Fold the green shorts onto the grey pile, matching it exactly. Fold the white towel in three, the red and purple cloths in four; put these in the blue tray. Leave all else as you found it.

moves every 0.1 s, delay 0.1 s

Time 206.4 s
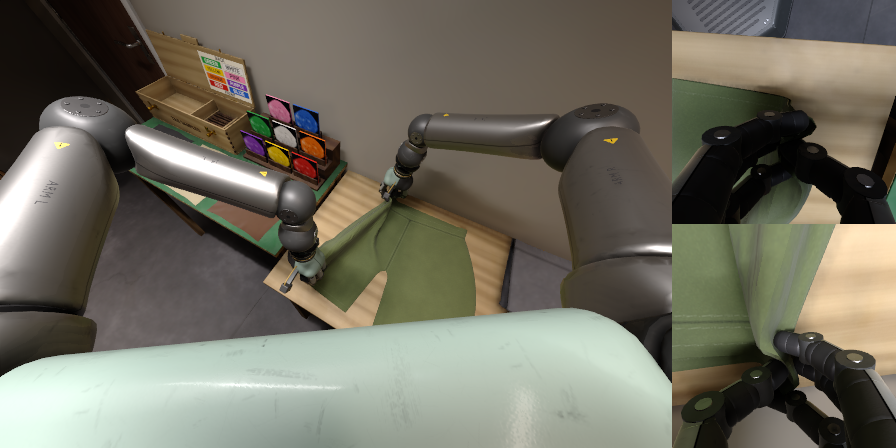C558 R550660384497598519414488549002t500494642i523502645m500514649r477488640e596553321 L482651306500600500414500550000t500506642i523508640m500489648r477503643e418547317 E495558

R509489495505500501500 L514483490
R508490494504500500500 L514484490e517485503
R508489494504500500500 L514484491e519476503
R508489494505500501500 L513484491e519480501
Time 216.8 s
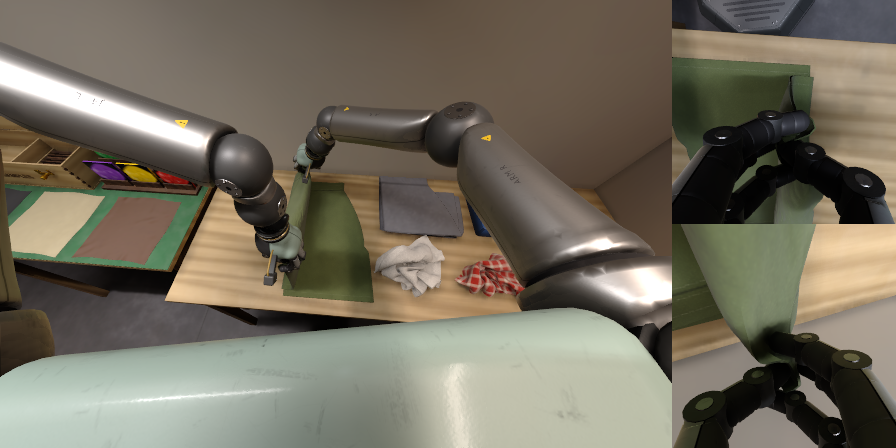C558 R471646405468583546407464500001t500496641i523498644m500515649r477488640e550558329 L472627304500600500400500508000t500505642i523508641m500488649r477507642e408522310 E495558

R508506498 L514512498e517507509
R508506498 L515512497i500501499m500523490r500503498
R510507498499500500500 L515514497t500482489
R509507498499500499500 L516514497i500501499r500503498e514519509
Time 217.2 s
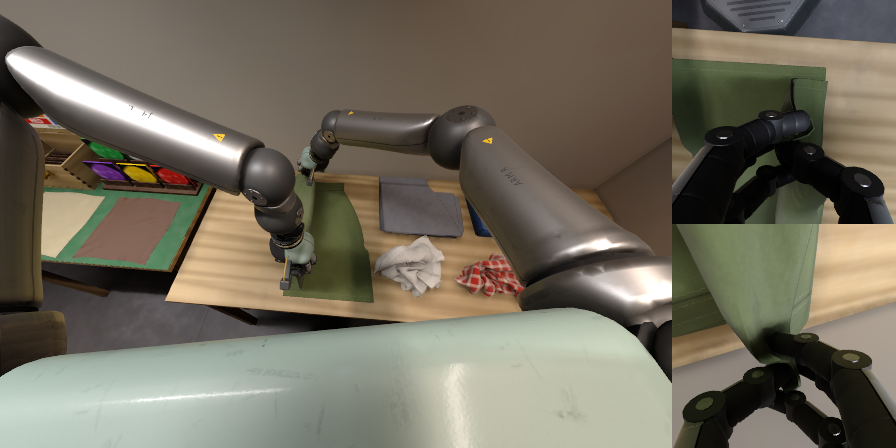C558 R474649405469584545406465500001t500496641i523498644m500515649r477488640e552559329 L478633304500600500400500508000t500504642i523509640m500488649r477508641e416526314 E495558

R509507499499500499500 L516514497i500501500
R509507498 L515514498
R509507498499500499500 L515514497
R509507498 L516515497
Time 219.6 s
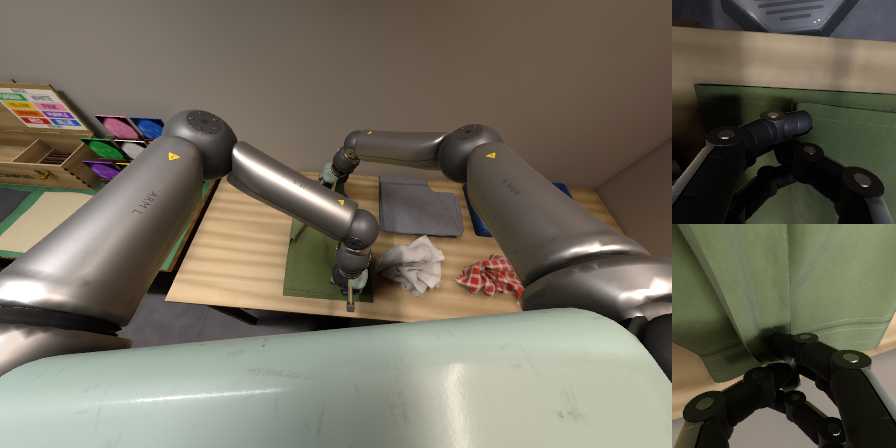C558 R491666403473588539405470502001t500496641i523498644m500515649r477488640e558566328 L508665301500600500400500508000t500504642i523510640m500488649r477509641e449554319 E495558

L499500499
hold
hold
hold
hold
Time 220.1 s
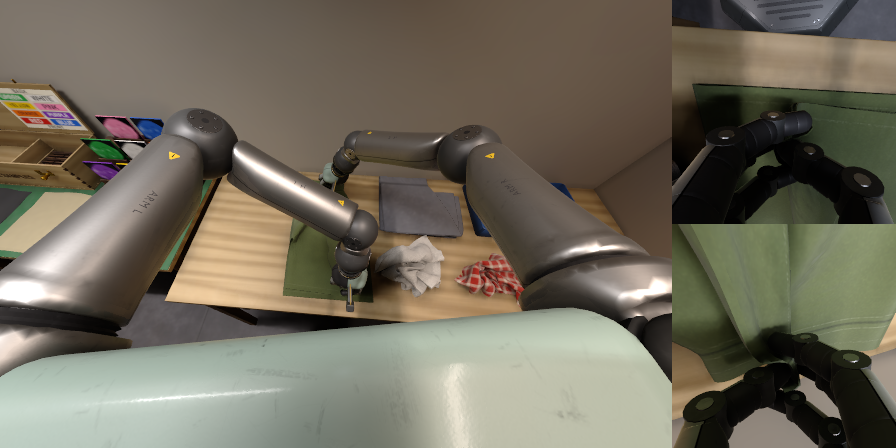C558 R491667404473588539405470502001t500496641i523498644m500515649r477488640e557566328 L508665301500600500400500508000t500504642i523510640m500488649r477509641e449554319 E495558

R501501499498500497500 L502502498
R502503499497501494500 L504506497
R501503498497501493500 L505507497
R501503498497501493500 L505507496
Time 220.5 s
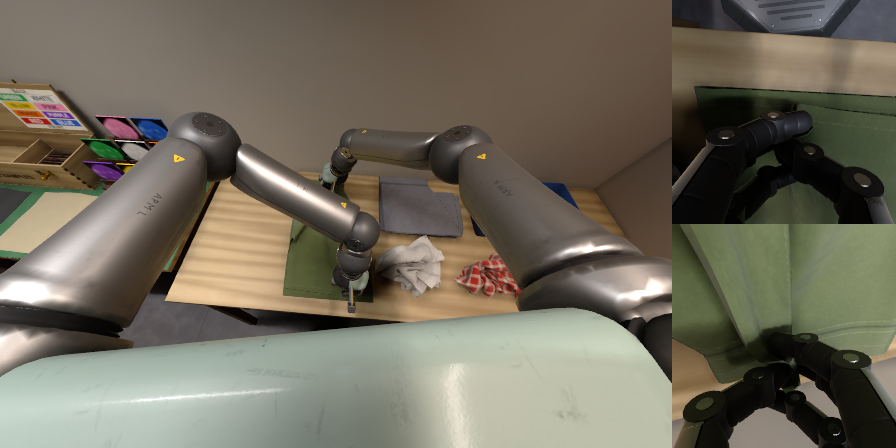C558 R492668404479591536403476504001t500496641i523498644m500515649r477488640e551567328 L509667300500600500400500508000t500504642i523510640m500488649r477509641e451556319 E495558

R502503498497501493500 L505507496
R502503498497501493500 L504507497
L502504497
R500499499500500498500 L500501498499500499500
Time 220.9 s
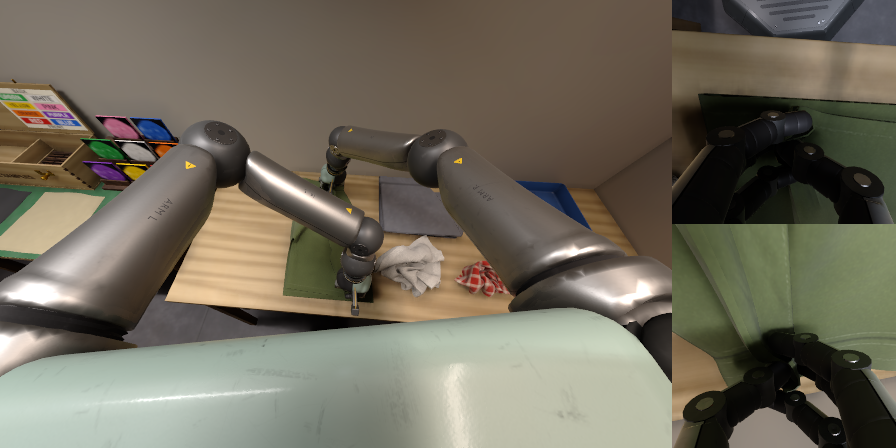C558 R493670403487594532401485506001t500496641i523498644m500515649r477488640e543568327 L511670300500600500400500508000t500504642i523510640m500488649r477509641e453558318 E495558

R501499499500500499500
L500500499500500500500
hold
hold
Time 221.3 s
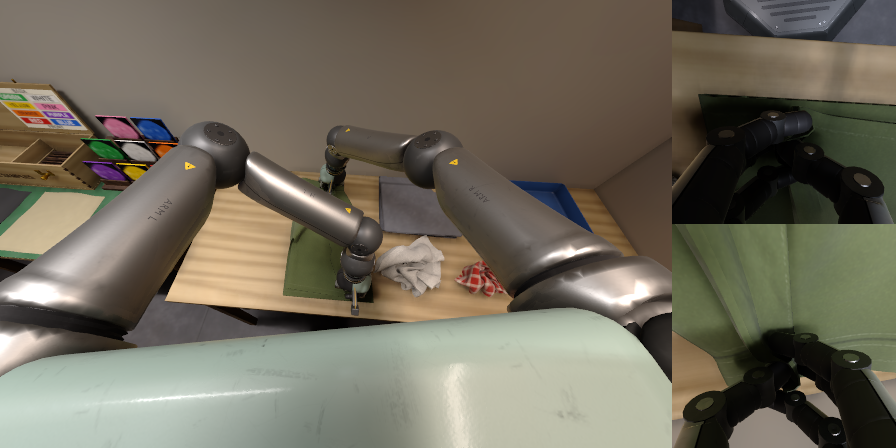C558 R493670403488594532401485506001t500496641i523498644m500515649r477488640e542568326 L511671300500600500400500508000t500504642i523510640m500488649r477509641e453558318 E495558

R502498498t500517490 L501499498m500523490
R503498498t500507495i500502499m500486493r500509503 L502499498t500492494i500491503m500514493r500493502
R503498499t500489501i500517502m500501497r500527506 L503499498t500511501i500475506m500497497r500479505
R503498499t500476504i500527503m500511498r500531506 L503499498t500524503i500471506m500487498r500467506
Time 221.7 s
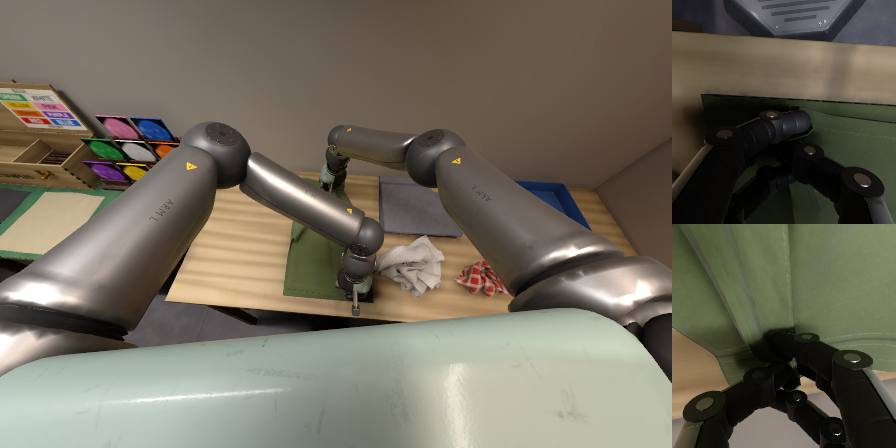C558 R494669403488594532401485506003t500495641i523502644m500516648r477495642e543567327 L512670300500600500400500508000t500504641i523503642m500487648r477503642e454558318 E495558

R503498498t500473504m500513498r500534504 L502499498t500527504i500467504m500484498r500471504
R502499497t500477503i500520501m500513499r500528502 L501499499t500524503i500475502m500485499r500480502
R502499498t500489501i500514500m500509499r500523500 L502499499t500511501i500487500m500493499r500490500
R503498498t500496500i500507500r500516499 L502500499t500504500i500497500m500498500r500495500
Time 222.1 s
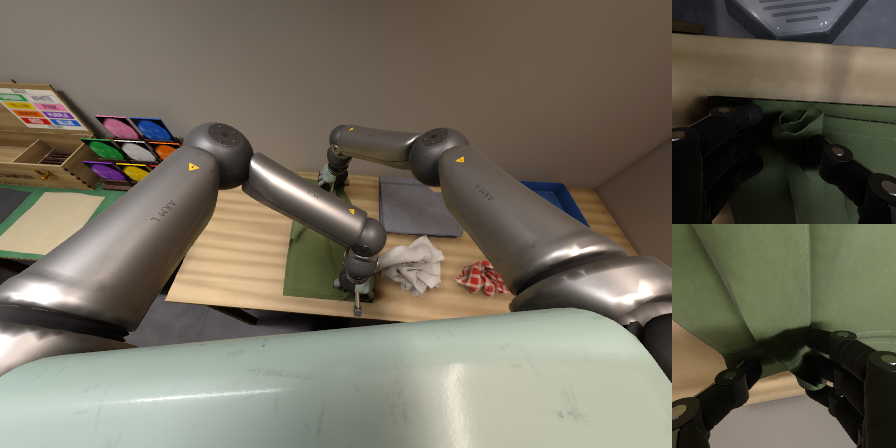C558 R495669403488594532401485506042t500470645i523528646m500530646r477531646e544567327 L513670299500600500400500508041t500530645i523471647m500472646r477474646e454559318 E495558

R503498498i500501500m500499500r500501500 L502500499
R503498498t500501500i500498500r500494500 L502499499t500499500
R502498498m500496500r500492501 L502499498
R502498498i500498500 L502499498
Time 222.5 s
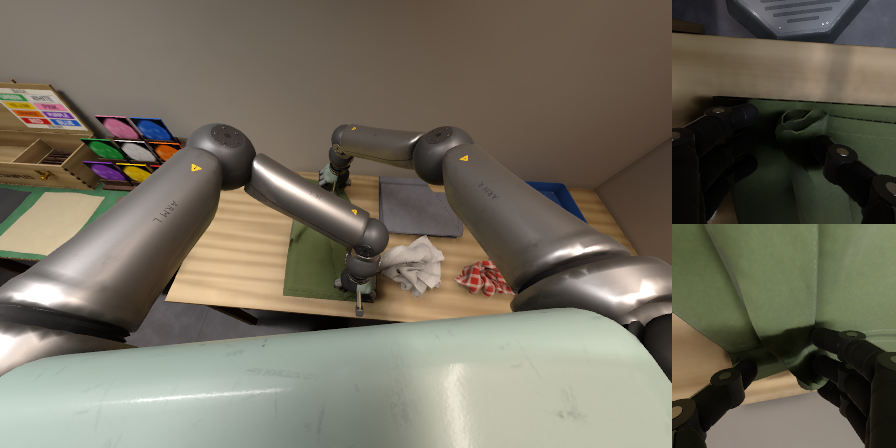C558 R496669403488594532401485506042t500470645i523529646m500529646r477531646e546566327 L514670299500600500400500508041t500530645i523472646m500472646r477472646e455559318 E495558

hold
Rr500498500
Rr500499500
hold
R500497498 L500498500
R503491496 L502492500
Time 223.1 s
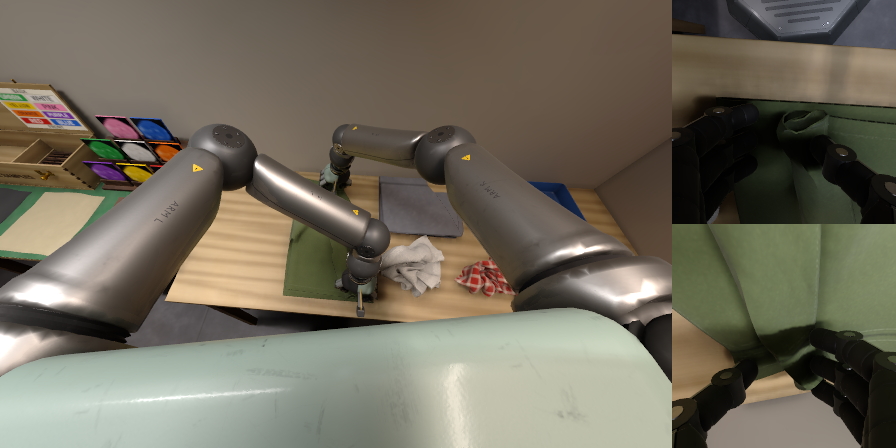C558 R496669403488594532401486506040t500470645i523528646m500528646r477528647e547566328 L514670299500600500400500508040t500530645i523472646m500472646r477472646e456559318 E495558

R506485495 L503486500
R507481495 L504483500
R507482494 L504483501
R506481495 L504483501e502485501
